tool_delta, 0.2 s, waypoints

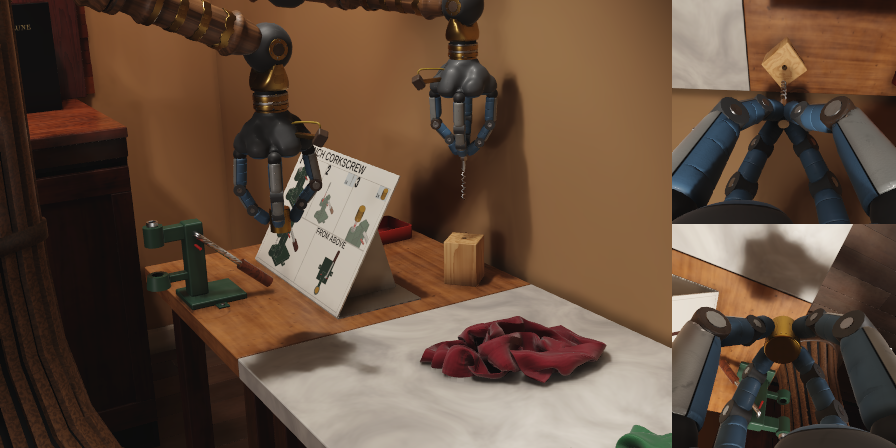R -121 440 1524, 0 100 0, -100 0 -7, 30, tips 0 -27 179, 25 0 178, 0 23 178, -24 -1 179. L 241 409 1844, 0 100 0, -96 0 26, 7, tips 0 12 178, 13 0 178, 0 -14 178, -13 0 179. Base. Camera 699, -1 29 96, 100 5 0

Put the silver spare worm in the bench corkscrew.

R500500499500500500485t501520489i476492486m502489495r518495491 L500500480500500500493t500493496i488499493m498511494r513501493 B500500500
